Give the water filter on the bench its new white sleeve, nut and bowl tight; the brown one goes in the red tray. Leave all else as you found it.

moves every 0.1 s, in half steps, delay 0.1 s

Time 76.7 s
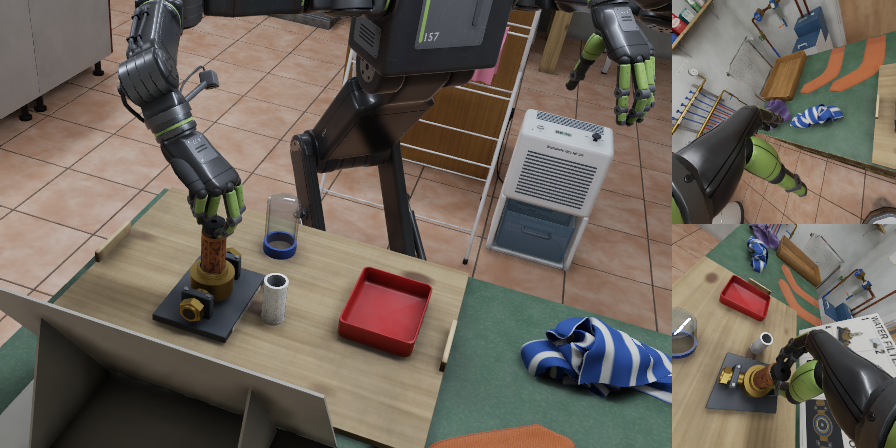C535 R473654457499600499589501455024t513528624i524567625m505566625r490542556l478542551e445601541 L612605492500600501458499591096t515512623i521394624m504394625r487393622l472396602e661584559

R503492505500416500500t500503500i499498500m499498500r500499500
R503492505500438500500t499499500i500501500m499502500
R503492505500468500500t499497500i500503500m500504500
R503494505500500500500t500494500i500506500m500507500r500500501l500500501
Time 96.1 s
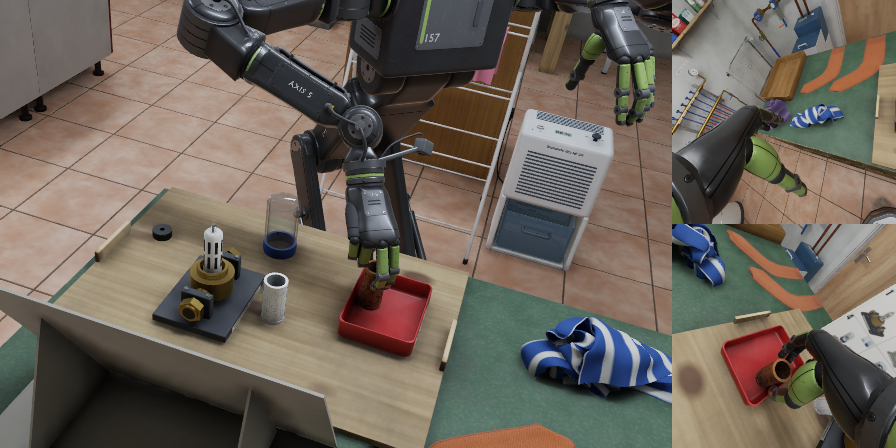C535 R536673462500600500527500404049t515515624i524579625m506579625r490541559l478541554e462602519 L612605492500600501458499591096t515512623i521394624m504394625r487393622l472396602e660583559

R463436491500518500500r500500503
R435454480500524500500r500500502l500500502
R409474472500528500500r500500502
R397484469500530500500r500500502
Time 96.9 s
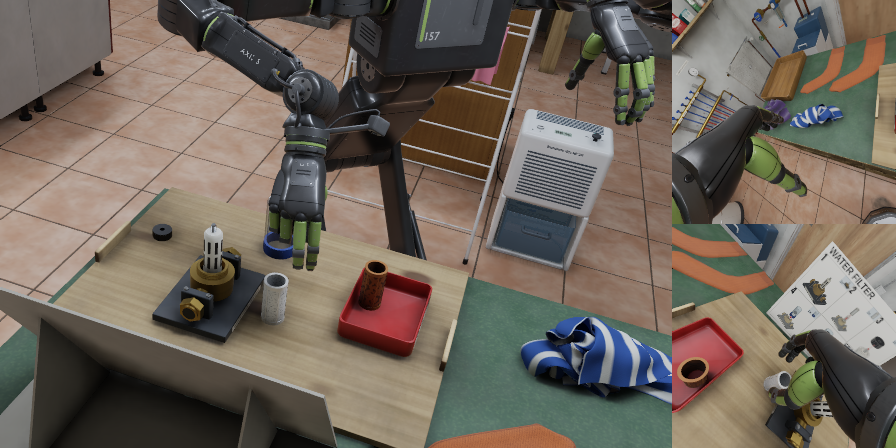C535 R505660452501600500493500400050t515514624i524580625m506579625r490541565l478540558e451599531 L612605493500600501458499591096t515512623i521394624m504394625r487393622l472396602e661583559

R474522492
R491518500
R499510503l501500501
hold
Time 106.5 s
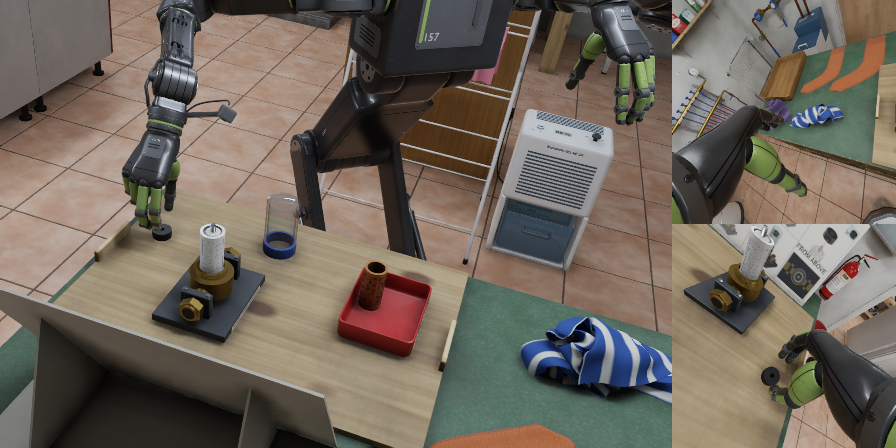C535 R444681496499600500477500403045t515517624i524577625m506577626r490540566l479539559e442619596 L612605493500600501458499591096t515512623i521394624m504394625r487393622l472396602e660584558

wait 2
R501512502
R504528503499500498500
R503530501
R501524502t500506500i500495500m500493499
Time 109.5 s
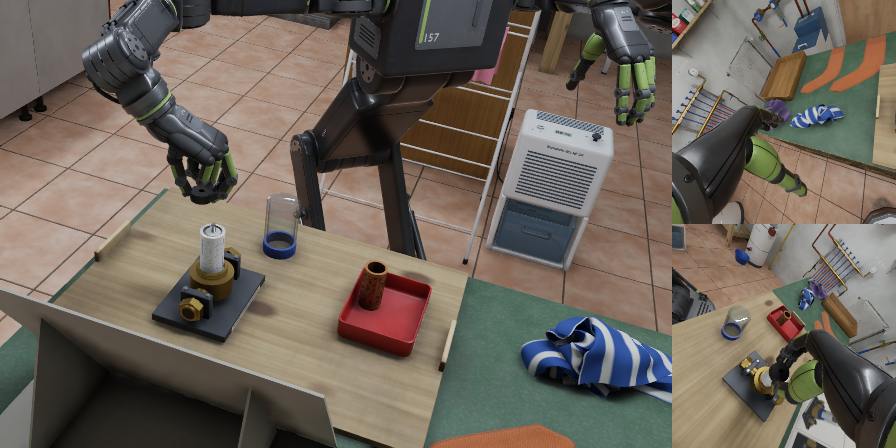C535 R469645462501600501600499507025t516527624i524567625m506566625r490543556l478542550e451597531 L612605492500600501458499591096t515512623i521394624m504394625r487393622l472396602e661584559

R513514485
R504514498
R501508502
hold
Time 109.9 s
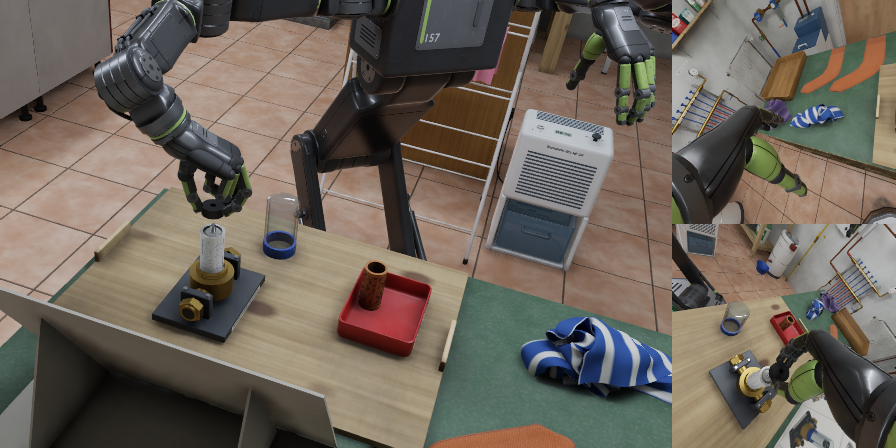C535 R473646457500600500598500520025t516527624i524567625m506566625r490543556l478542550e458596522 L612605493500600500458499591096t515512623i521394624m504394625r487393622l472396602e661584559

R504498503500500500500
hold
Rt501521494i499489497
hold
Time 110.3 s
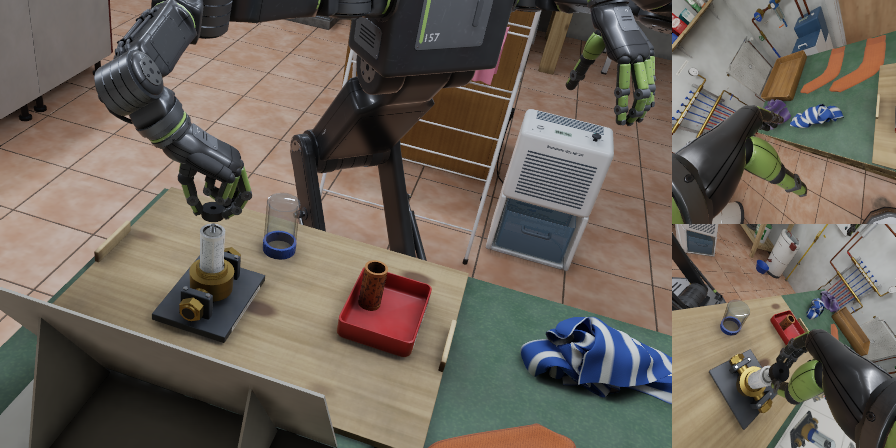C535 R473647457500600500598500520025t516527624i524567625m506566625r490543556l478542550e458596522 L612605492500600501458499591096t515512623i521394624m504394625r487393622l472396602e661584559

hold
R500498504
R501500506
R501504506
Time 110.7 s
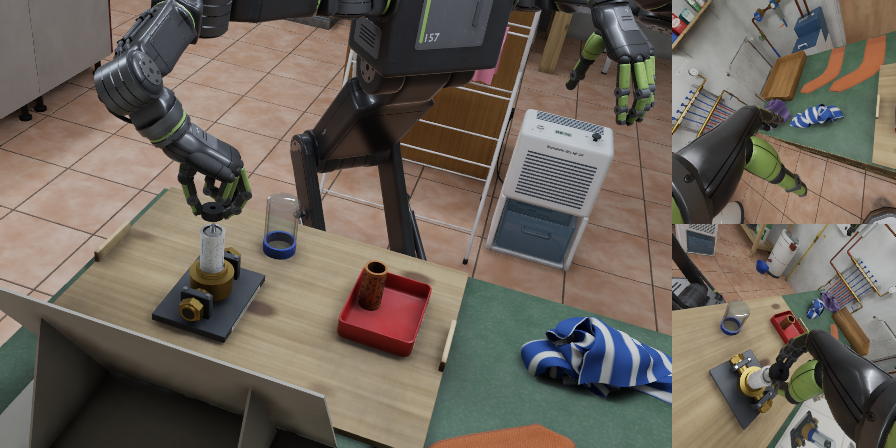C535 R473647457500600500598500520025t515527624i524567625m506566625r490543556l478542550e458596522 L612605493500600501458499591096t515512623i521394624m504394625r487393622l472396602e661584559

R502506504
R502506504
R502508504
R502508504
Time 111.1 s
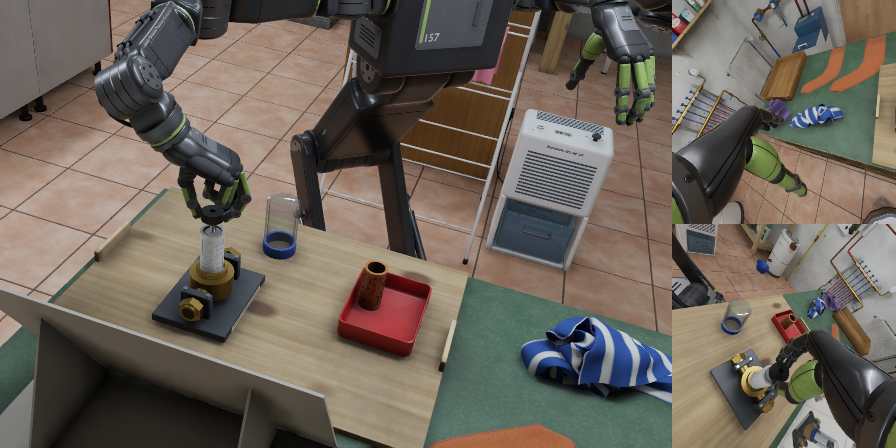C535 R473649457500600500598500520025t515527624i524567625m506566625r490543556l478542550e458596523 L612605493500600501458499591096t515512623i521394624m504394625r487393622l472396602e661584559

R502506504
R502506504
R502508504
R502508504
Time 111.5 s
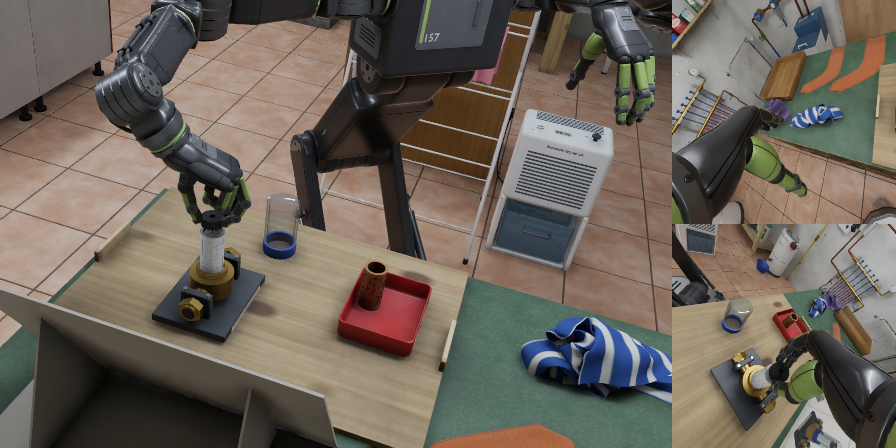C535 R473651457500600500598500520025t515527624i524567625m506566625r490543556l478542550e458597523 L612605493500600501458499591096t515512623i521394624m504394625r487393622l472396602e661584559

R500510504
R499506503
hold
R500502504
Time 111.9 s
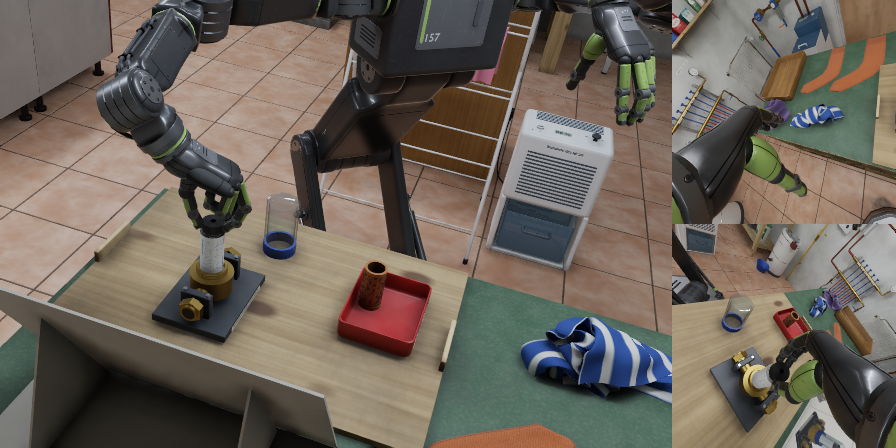C535 R473653457500600500598500520025t514527624i524567625m506566625r490543556l478542550e458598522 L612605493500600501458499591096t515512623i521394624m504394625r487393622l472396602e661584559

hold
R498502505500500500500
R498502505500508500500
R498502505500528500500
R498500505502554499500t504521494i498489497
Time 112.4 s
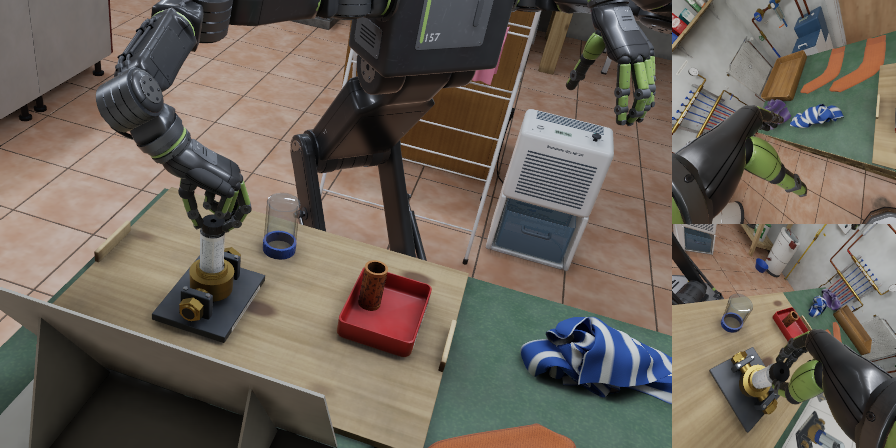C535 R473653457500600500598500517025t514527624i524567625m506566625r490543556l478542550e458598523 L612605493500600501458499591096t515512623i521394624m504394625r487393622l472396602e660584558

R495500504502582499500
R496500506502598499500
R496500506501598497500
R496500506501596497500e466520578
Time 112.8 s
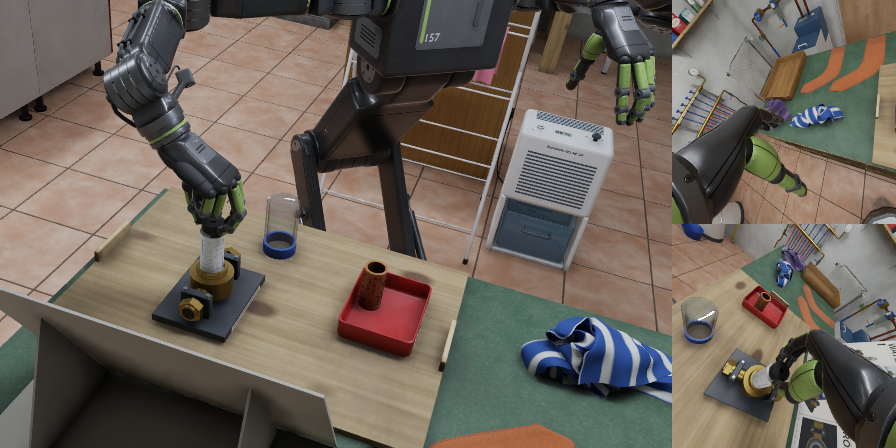C535 R473653457499600500593501463024t515528624i524567625m506567625r490543556l478542550e447600538 L612605493500600501458499591096t515512623i521394624m504394625r487393622l472396602e660584558

R499500507501588497500
R499500507501580497500
R499500507502578499500e492504530
R501500506502576499500
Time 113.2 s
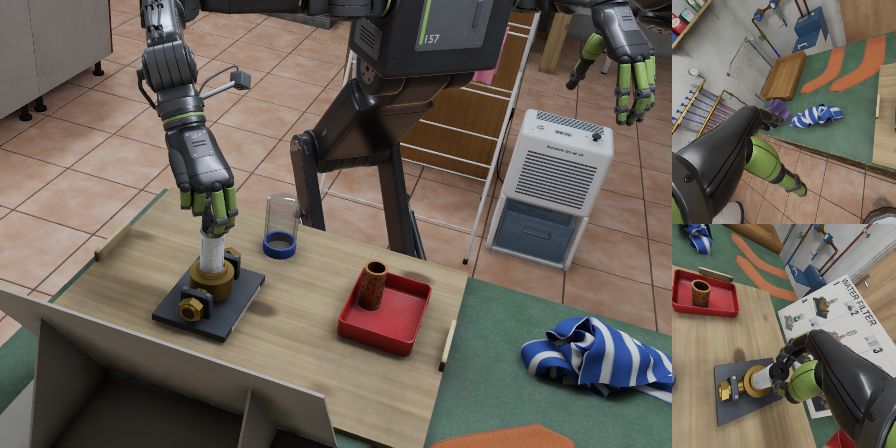C535 R472654457500600500549500413024t515528624i524567625m506567625r490543556l478542550e441602551 L612605493500600501458499591096t515512623i521394624m504394625r487393622l472396602e660584558

R501500506502576499500
R501502506502580499500
R501502506504586498500
R501504506504590500500
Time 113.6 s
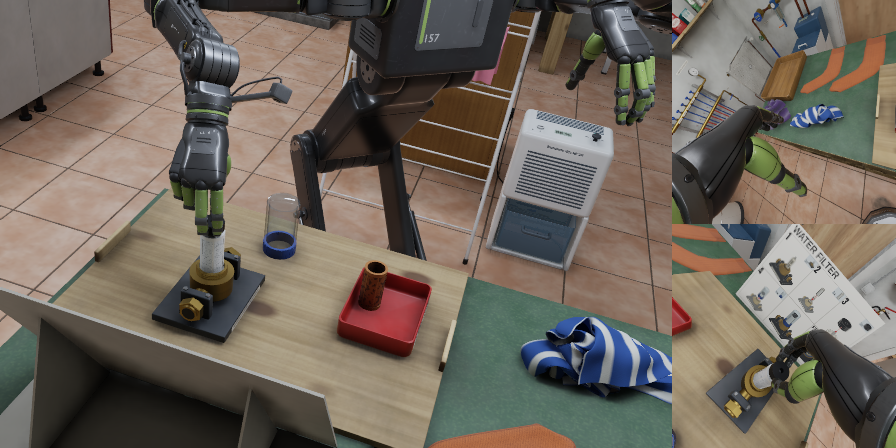C535 R472653457501600500492500400024t516528624i524568625m506567625r490543556l478542550e441602553 L612605493500600501458499591096t515512623i521394624m504394625r487393622l472396602e660584558

R503504505504598500500
R502504504504606500500
R500506504504610500500e547488412
R500506504504610500500
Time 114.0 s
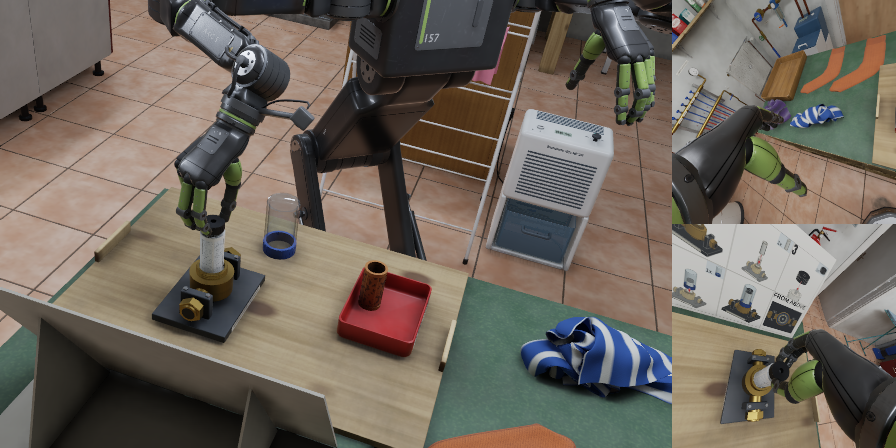C535 R472653457501600499427500431024t516528624i524567625m506566625r490543556l478542550e446600540 L612605493500600501458499591096t515512623i521394624m504394625r487393622l472396602e660584558

R500506504505610502500e562484416 Le500500500
R500506504504610500500
R499504503504610500500
R499504503504606500500t501516496i498492498m500492498e565496441
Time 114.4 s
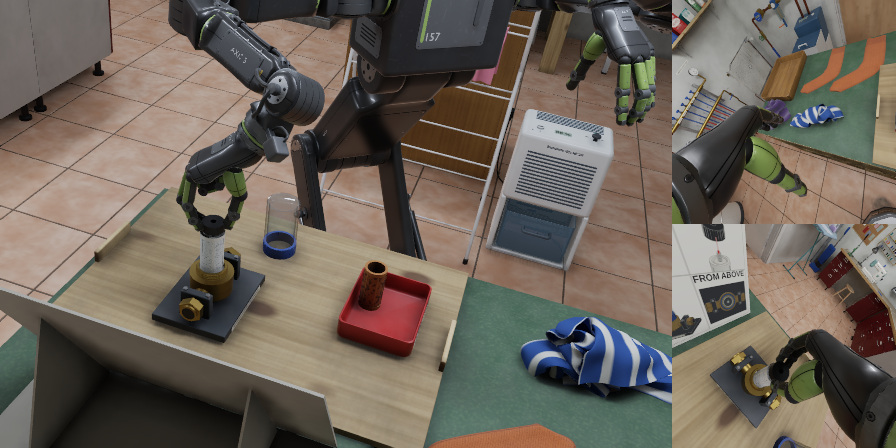C535 R473653457501600499400501507025t516527624i524566625m506566625r490543556l478542550e458597522 L612605493500600501458499591096t515512623i521394624m504394625r487393622l472396602e660584558

R502506504502588499500t500506499i499498500m500498500e552490456
R502504504502568499500t501499500i500502500m500501500e544482466
R502504504502538499500t501497500i501504500m500503500
R502502504500508500500t501496500i500505500m500505500
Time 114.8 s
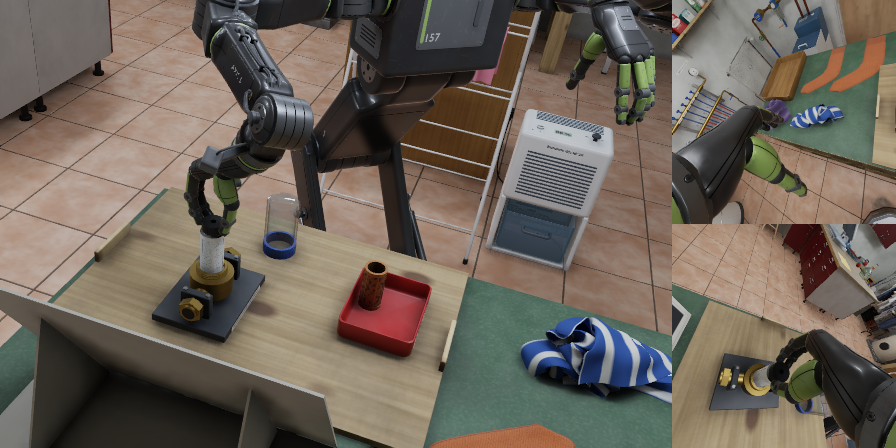C535 R473653457500600500425501566027t516525625i524567625m506566625r490543556l478542550e469595513 L612605493500600500458499591096t515512623i521394624m504394625r487393622l472396602e660583558

R500500504500474500500t500493499i500508500m500509500r500498504l500499503
R500496504498442501500i500505500m500507500r500499504
R502494504498412501500t499497500r500498507l501498506
R500496504498394501500r500499504l500499503
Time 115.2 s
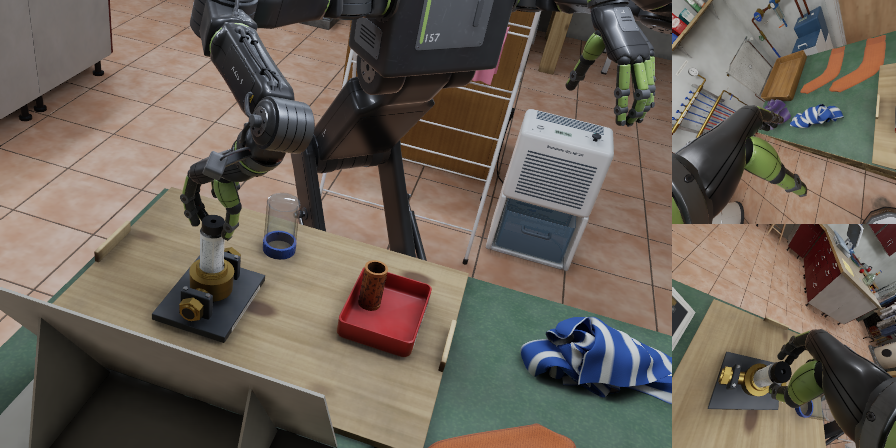C535 R473654457500600500415500553042t516518624i524575625m506575625r490542559l478541553e467594515 L612605492500600501458499591096t515512623i521394624m504394625r487393622l472396602e660584558

R500498504497386499500i499500500r500500503
R502498504497384499500r500500502l500500502
R504496503496384500500r500500502
R502496504496384500500r500500502
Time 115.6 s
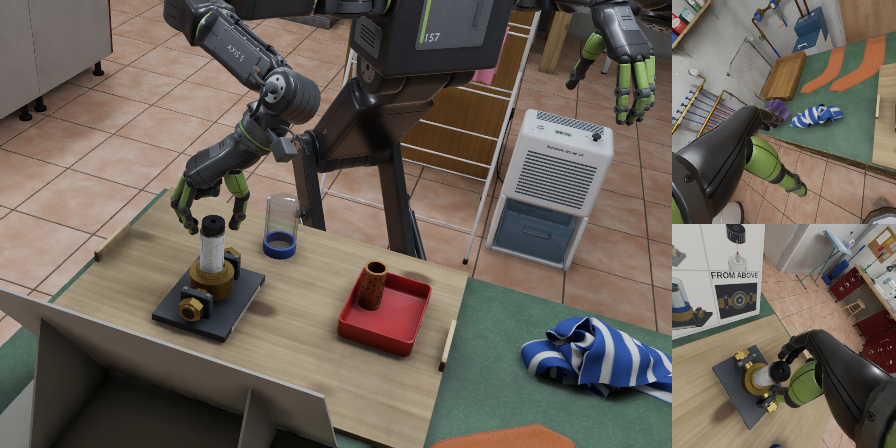C535 R473654457501600500404501472043t515518624i524575625m506576625r490541564l478540556e453597529 L612605493500600501458499591096t515512623i521394624m504394625r487393622l472396602e660584558

R502494504496388500500r500500502l501500502
R500494504496394500500e467530580
R500494504496404500500
R499494503496414500500
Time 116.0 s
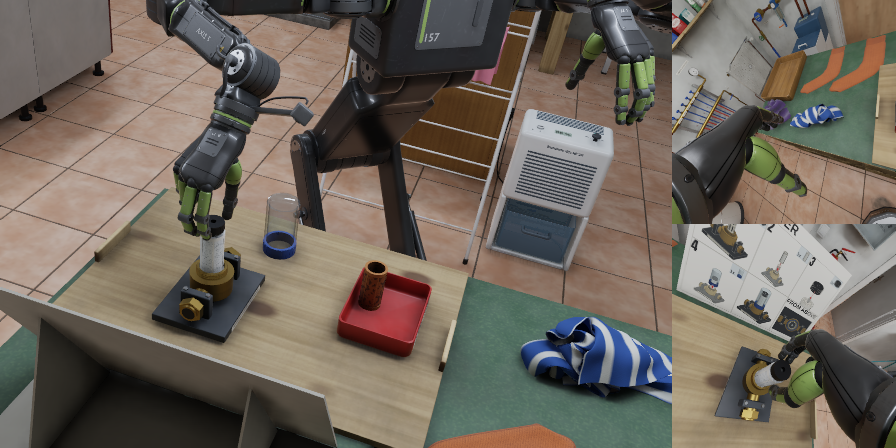C535 R472654457500600500459500409043t515518624i523575625m506576625r490541566l479539559e443603547 L612605493500600501458499591096t515512623i521394624m504394625r487393622l472396602e660584558

R498494501496418500500
R497496499497420499500
R497496499497422499500
R498496501497422499500
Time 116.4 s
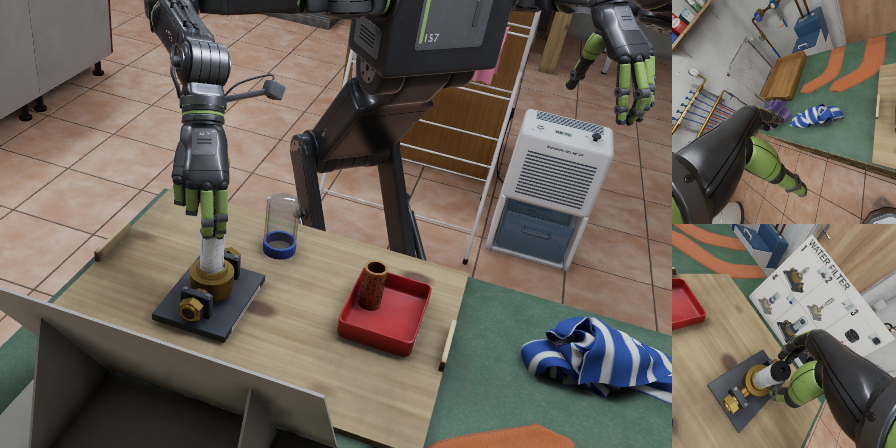C535 R472654457499600500522500403043t515518624i523575625m506576625r490541566l479539559e441605553 L612605493500600501458499591096t515512623i521394624m504394625r487393622l472396602e660584558

R499498503498420501500
R501498502496416502500
R501498502496410502500
R501498502498402501500
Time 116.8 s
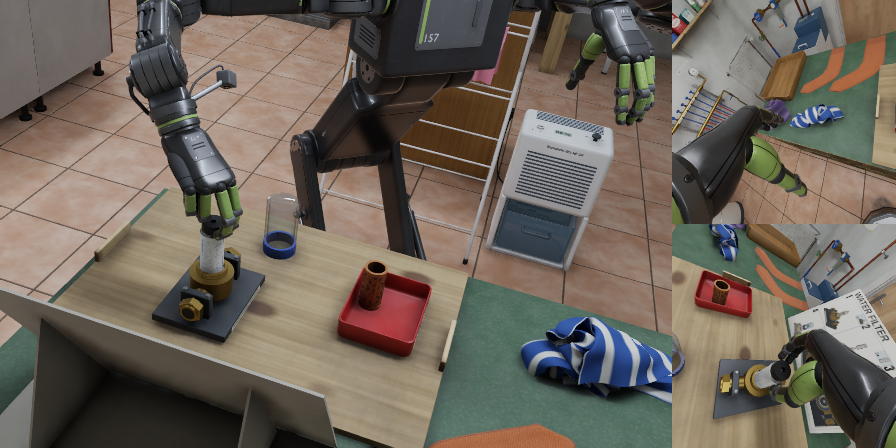C535 R472654457500600500575500434043t515518624i523575625m506576625r490541566l479539559e443603547 L612605493500600501458499591096t515512623i521394624m504394625r487393622l472396602e660584559

R503496501498402501500t500509500i500492500m500492500
R504496503496414502500t500512500i500489500m500489500e559474413
R502496504497434504500t500512500i500489500m500489500
R500496504499466503500t500501499i500501499m500501499r500500499
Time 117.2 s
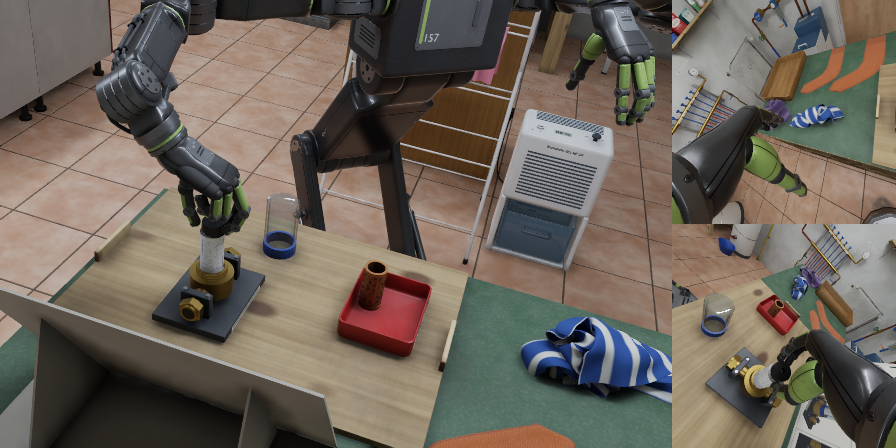C535 R473654457501600500600499499030t515525625i523569625m506570625r490541566l479539559e453597528 L612605492500600501458499591096t515512623i521394624m504394625r487393622l472396602e661584559

R501498506500496500500t500509497i499498499m500498498r500500497l500500498
R498498505502524499500t501518494i499494498m500494497
R500496504502550499500t501519494i499491498m500492497r500500497l501500497
R502496504502578499500t502519494i499488497m500488496r500500497
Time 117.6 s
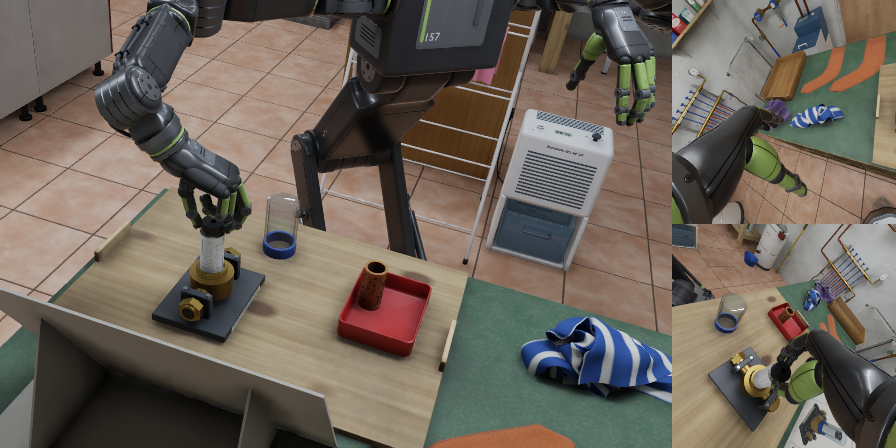C535 R473654457501600500600499506026t515528624i523568625m506570625r490541564l479540558e455597527 L612605493500600501458499591096t515512623i521394624m504394625r487393622l472396602e661583559

R502496504502596499500r500500497l501500498
R500496504502598499500r500500497l500500498e459532586
R500496504501594497500t503519494r500500497l500500498
R502494504499590498500l500500498e479524559
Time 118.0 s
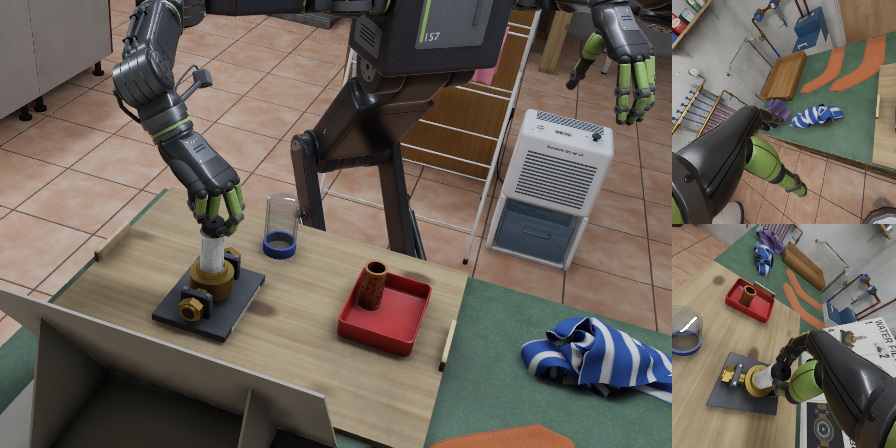C535 R473654457500600501583501444025t515528624i524567625m507569625r490540561l479540555e444602543 L612605493500600501458499591096t515512623i521394624m504394625r487393622l472396602e661584559

R502494504500584500500r500501497l500501498
R502496504501580497500
R502496504501578497500
R500496504502578499500r499501499l500501499e503504496
